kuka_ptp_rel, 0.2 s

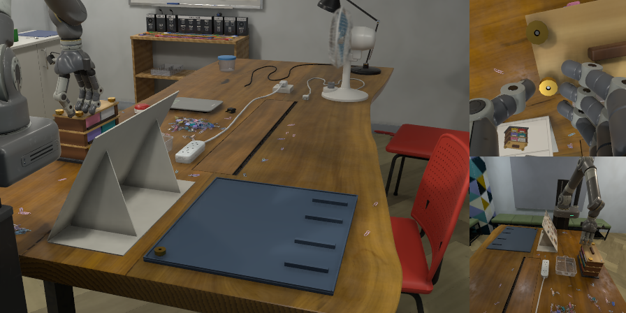R joints -27 30 -13 105 -5 53 10, 570 153 177, 0 -1 -100, 97 -25 0, 30, tips 0 -28 176, 30 25 178, 0 26 178, -30 25 178. Torso joints 752. Base. Camera -765 -787 609, 89 30 -35, 32 -95 0

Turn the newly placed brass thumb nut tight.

PTP_REL {A1 4.51, A2 -0.21, A3 5.56, A4 -0.16, A5 -3.77, A6 -0.31, A7 -19.65}
GRIP(30.4)
